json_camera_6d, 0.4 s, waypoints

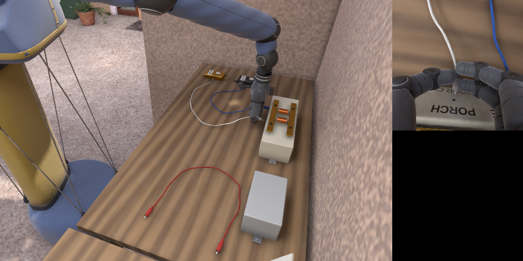R 241 -53 1122, -3 77 64, 29 -61 74, 0, tips 0 -13 159, 15 6 160, -15 11 162. Camera 707, 1 -77 -63
{"arm": {"position": [0.241, -0.053, 1.122], "rotation": [-0.958, -0.208, 0.200, 0.286, -0.608, 0.741], "gripper": 0.000, "thumb": [0.000, -0.013, 0.159], "index": [0.015, 0.006, 0.160], "middle": [-0.015, 0.011, 0.162]}}

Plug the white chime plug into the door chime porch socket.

{"arm": {"position": [0.248, -0.050, 1.120], "rotation": [-0.957, -0.201, 0.210, 0.290, -0.607, 0.740], "gripper": 0.000, "thumb": [0.000, 0.003, 0.148], "index": [0.015, -0.006, 0.152], "middle": [-0.015, -0.006, 0.152]}}
